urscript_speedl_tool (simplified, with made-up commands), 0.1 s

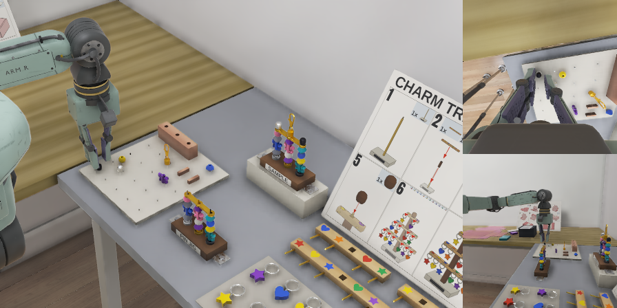R -237 887 1156, 0 100 0, 86 0 51, 17. Base. Camera 935, 2 61 79, 100 -2 0

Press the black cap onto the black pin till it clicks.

speedl(in_tool([-0.002, -0.011, 0.071, 0.00, 0.00, 0.00]), a=5)
rq_move(219)
set_base([0.000, 0.000, 0.00])
